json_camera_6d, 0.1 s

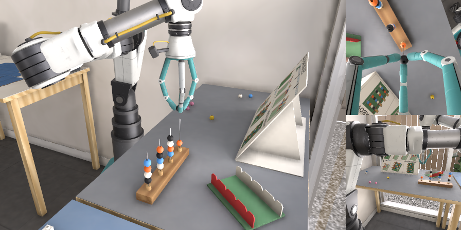R 19 -22 782, 1 90 43, -9 -43 90, 13, tips 0 -12 199, 13 7 199, -10 6 199. Base. Camera 1283, 0 -91 -43
{"arm": {"position": [0.019, -0.022, 0.782], "rotation": [-0.996, 0.045, -0.081, -0.093, -0.425, 0.900], "gripper": 0.013, "thumb": [0.000, -0.012, 0.199], "index": [0.013, 0.007, 0.199], "middle": [-0.010, 0.006, 0.199]}, "base": [0.000, 0.000, 0.000]}

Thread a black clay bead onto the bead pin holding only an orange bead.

{"arm": {"position": [0.021, -0.017, 0.784], "rotation": [-0.996, 0.045, -0.081, -0.092, -0.424, 0.901], "gripper": 0.001, "thumb": [0.000, -0.007, 0.197], "index": [0.003, 0.001, 0.195], "middle": [-0.001, 0.002, 0.196]}, "base": [0.000, 0.000, 0.000]}
